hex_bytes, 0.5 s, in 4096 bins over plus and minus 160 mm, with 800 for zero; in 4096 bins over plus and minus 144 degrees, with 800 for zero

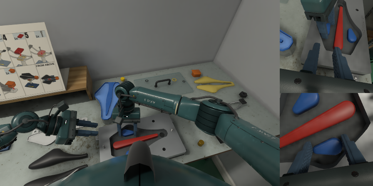R -54 555 276, 0 94 -35, -100 0 -2, 55. L -176 473 250, 79 58 20, 25 0 -97, 25. Base. Head 0 47. Camera 1420, 0 73 68, 100 0 0

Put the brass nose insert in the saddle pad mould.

8467F073B7FD8008065D98AB79A7BE8288007E3C54800800800800800
